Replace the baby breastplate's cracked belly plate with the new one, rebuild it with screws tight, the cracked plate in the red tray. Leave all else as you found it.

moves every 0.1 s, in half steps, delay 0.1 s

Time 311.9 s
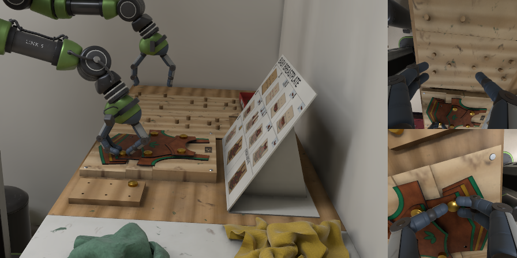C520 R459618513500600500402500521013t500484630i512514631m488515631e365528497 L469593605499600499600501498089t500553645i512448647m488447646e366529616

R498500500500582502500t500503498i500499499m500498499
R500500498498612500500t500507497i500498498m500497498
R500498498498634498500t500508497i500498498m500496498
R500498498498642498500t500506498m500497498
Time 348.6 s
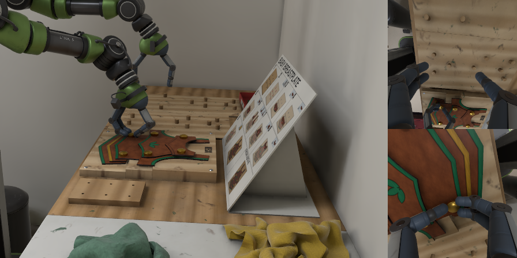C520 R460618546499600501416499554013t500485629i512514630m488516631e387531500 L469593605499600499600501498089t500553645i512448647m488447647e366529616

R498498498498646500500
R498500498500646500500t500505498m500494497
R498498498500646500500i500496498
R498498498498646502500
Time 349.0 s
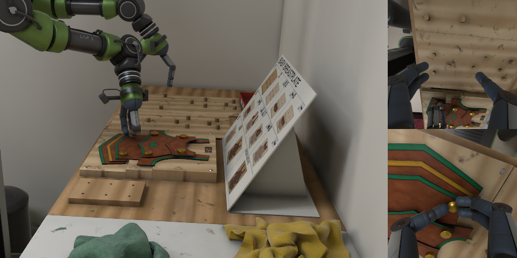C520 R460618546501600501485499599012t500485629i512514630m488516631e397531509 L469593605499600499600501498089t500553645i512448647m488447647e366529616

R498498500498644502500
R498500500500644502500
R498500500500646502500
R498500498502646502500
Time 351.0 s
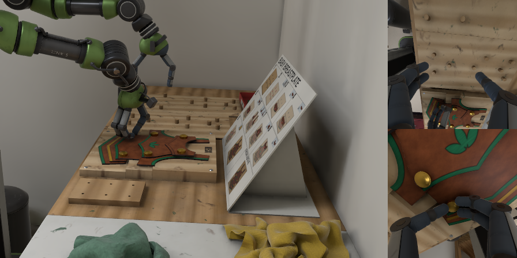C520 R460618546499600499439499421012t500485629i512513630m488515631e378530497 L469593605499600499600501498089t500553645i512448647m488447646e366529616

hold
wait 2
Rm500496498
R498498500500496498500t500501500i500499499m500498499
R498496500500480498500t500499500i500501500m500501500
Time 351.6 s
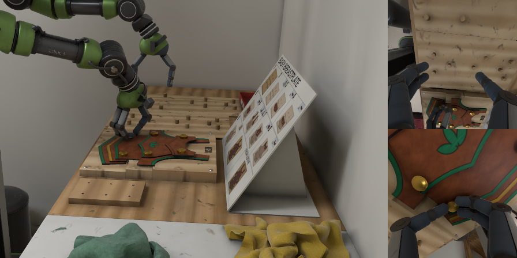C520 R460618546499600500436499423012t500485629i512513630m488515631e377530497 L469593605499600499600501498089t500553645i512448647m488447646e366529616

R498494500500456498500t500498500i500502500m500502500
R498494500500422500500t500496500i500504500m500504500
R498496502502392500500t500495500i500505500m500505500
R500496502502370500500
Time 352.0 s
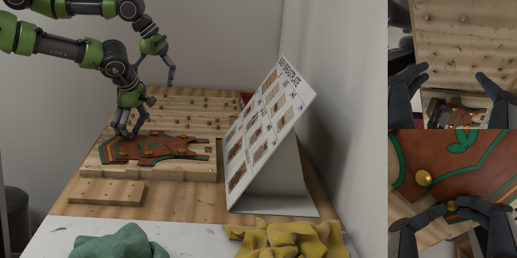C520 R460617546500600499460499408017t500482629i512516630m488517631e380530499 L469593605499600499600501498089t500553645i512448647m488447646e366530616

R500496502502360500500i500503500m500502500
R500496502502354500500
R498498500502354502500
R498498500500354502500i500501500
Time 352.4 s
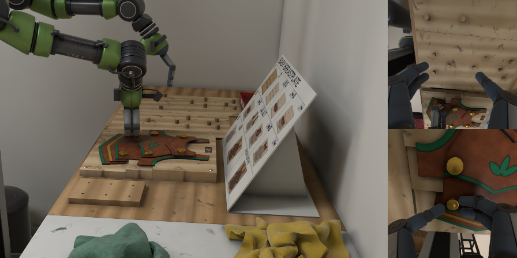C520 R460617547501600500538499408024t500479629i512519631m488520631e392531504 L469593605499600499600501498089t500553645i512448647m488447646e366529616

R498498498500354502500
R498498498498354500500
R498498498498354502500
R498498498498354500500
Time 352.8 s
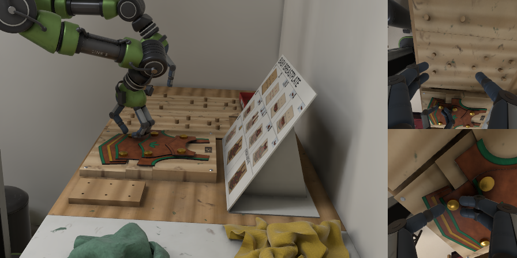C520 R460617546501600500594499467024t500479629i512520631m488520631e403530509 L469593605499600499600501498089t500553645i512448647m488447646e366529616

R498498498498354500500
R498498498498354500500
R498498498498354502500
R498500498498354502500
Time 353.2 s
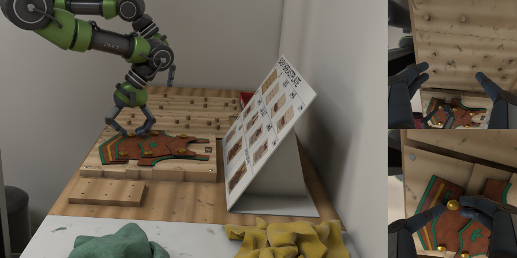C520 R460617546501600500587499548024t500479629i512520631m488520631e406529513 L469593605499600499600501498089t500553645i512448647m488447646e366529616

R498500498498354502500
R498498498500354500500
R498498498500354500500
R500498498500354500500
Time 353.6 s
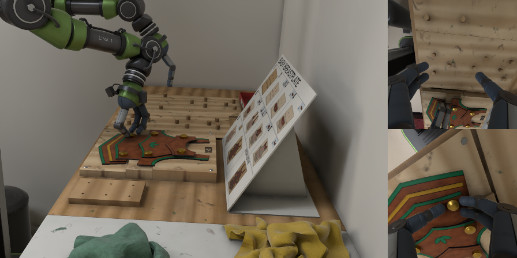C520 R460617546500600501522499597024t500479629i512520631m488520631e400530512 L469593605499600499600501498089t500553645i512448647m488447646e366529616

R500498500498354498500
R500498500498354498500
R498498500500354498500
R498500500500354498500
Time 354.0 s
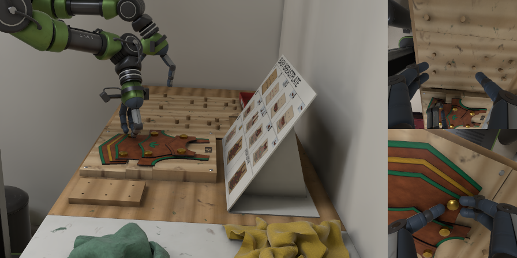C520 R460617546499600500434500575024t500479629i512520631m488520631e390531504 L469593605499600499600501498089t500553645i512448647m488447646e366529616

R498500500502356498500
R498502500502368498500
R498504500502380498500
R498506500502398498500
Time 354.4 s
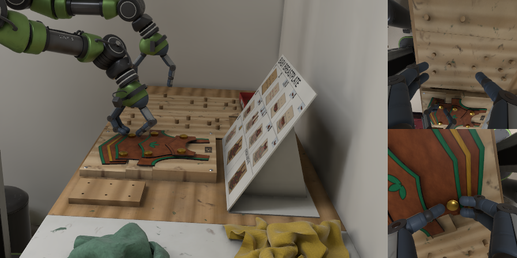C520 R460618546499600499400499506024t500479629i512520631m488520631e381530496 L469593605499600499600501498089t500553645i512448647m488447646e366529616

R500504500502432498500
hold
hold
R498500498500498500500
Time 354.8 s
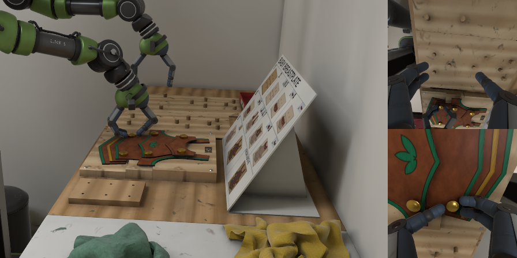C520 R460618547500600500403500476024t500479629i512520631m488520631e379530495 L469593605499600499600501498089t500553645i512448647m488447646e366529616

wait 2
Rt500501500i500499500m500499500
Rt500505500i500495500m500495500
R498498500500502500500
R498498500500506500500t500505500i500495500m500495500
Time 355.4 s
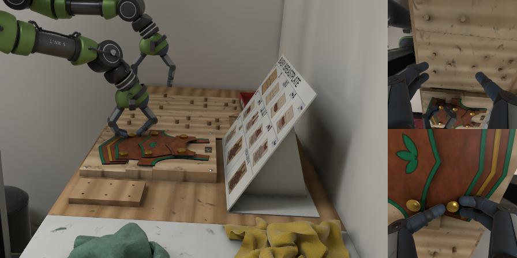C520 R460618546500600500403500476019t500481629i512518631m488518631e379530495 L469593605499600499600501498089t500553645i512448647m488447647e366529616

R498498500500510500500t500500501i500495500m500495500
R498500498500526500500t500499500i500495500m500495500
R498500498500544500500t500501500i500499500m500499500
R498500498500578500500t500507496i500498498m500497498
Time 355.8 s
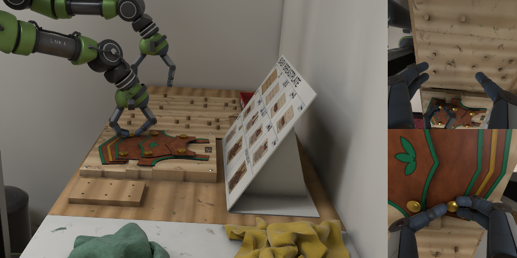C520 R460618546500600500401500485014t500482630i512513631m488513631e379530495 L469593605499600499600501498089t500553645i512448647m488447646e366529616

R500500498500606500500t500513493i500495496m500494496
R500498498500626498500t500515490i500492495m500490494
R500498498500634498500t500513492
R498500498498636498500t500510495i500491495
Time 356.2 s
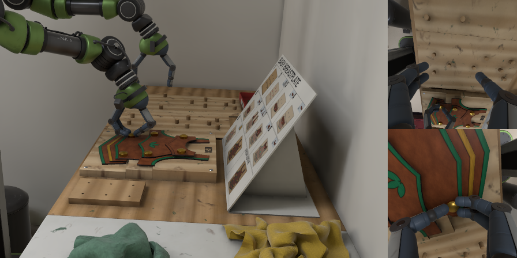C520 R460618546500600501409499542010t500487627i512513630m488515631e386531500 L469593605499600499600501498089t500553645i512448647m488447646e366529616

R498500498498636500500
R498500498498636500500
R498500498500634502500
R498500498500634502500
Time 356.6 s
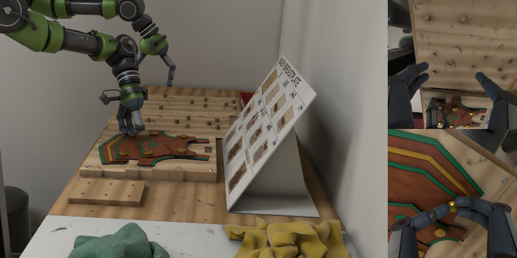C520 R460618546501600500475500597010t500487627i512513630m488515631e396531509 L469593605499600499600501498089t500553645i512448647m488447646e366529616

R498500498500636502500
R498500498500636502500
R496500498500636502500
R496500498500636500500
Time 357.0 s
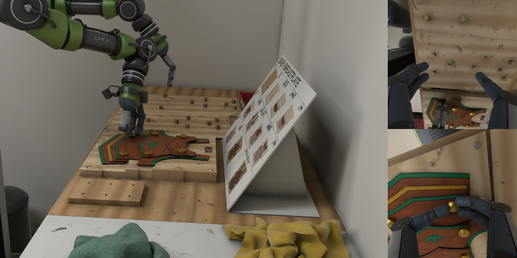C520 R460618546501600500541500591010t500487627i512513630m488515631e404529514 L469593605499600499600501498089t500553645i512448647m488447646e366529616

R496500498500636500500
R496500498502636500500
R496500498502636502500
R496500498502636500500
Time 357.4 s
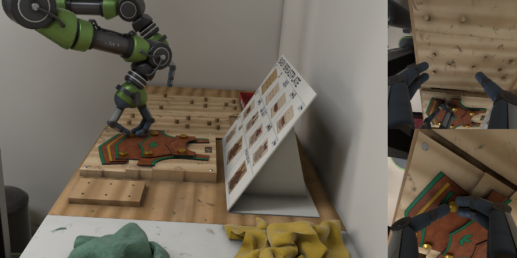C520 R460618547501600499593500536009t500487627i512513630m488515632e406529513 L469593605499600499600501498089t500553645i512448647m488447646e366529616

R496500498502634500500
R496500498502618500500
R498500498504598500500
R496500498502584500500
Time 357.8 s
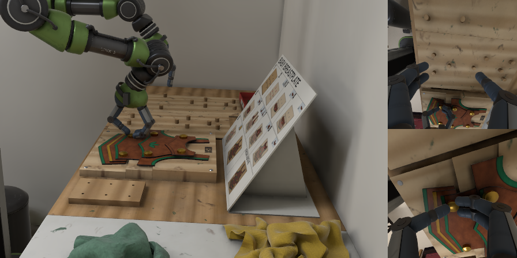C520 R460618547500600499592500460009t500488627i512513631m488515632e402530509 L469593605499600499600501498089t500553645i512448647m488447646e366529616

R496500498502574500500
R496500498502560500500
R496500498502544500500i500490494m500488492
R496500498502532498500
